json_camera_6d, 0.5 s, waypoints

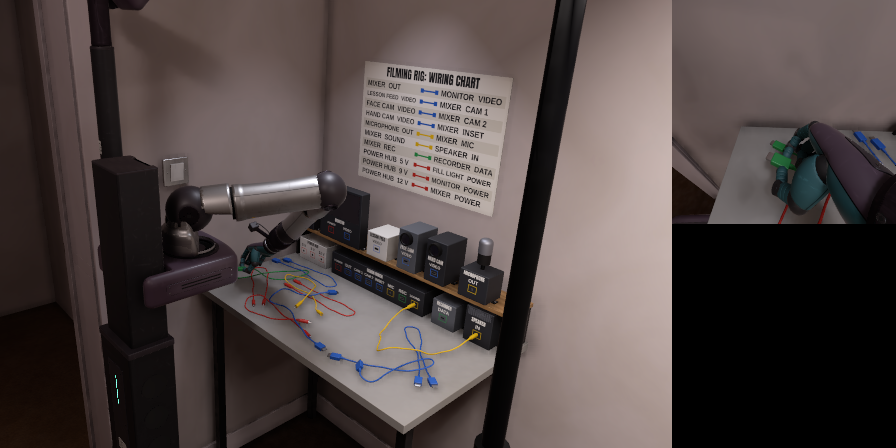R -310 158 1860, -50 86 9, -41 -33 85, 4, tips 18 33 107, 18 60 108, 7 44 63, -10 42 57, -21 38 54. Base. Camera 858, 5 -94 -34
{"arm": {"position": [-0.310, 0.158, 1.860], "rotation": [-0.762, -0.391, -0.516, -0.408, -0.328, 0.852], "gripper": 0.004, "thumb": [0.018, 0.033, 0.107], "index": [0.018, 0.060, 0.108], "middle": [0.007, 0.044, 0.063], "ring": [-0.010, 0.042, 0.057], "little": [-0.021, 0.038, 0.054]}, "base": [0.000, 0.000, 0.000]}

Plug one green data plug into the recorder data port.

{"arm": {"position": [-0.194, -0.028, 1.801], "rotation": [-0.753, -0.644, -0.136, 0.114, -0.331, 0.937], "gripper": 0.000, "thumb": [0.022, 0.060, 0.088], "index": [0.024, 0.033, 0.087], "middle": [0.007, 0.044, 0.063], "ring": [-0.010, 0.041, 0.057], "little": [-0.020, 0.038, 0.054]}, "base": [0.000, 0.000, 0.000]}
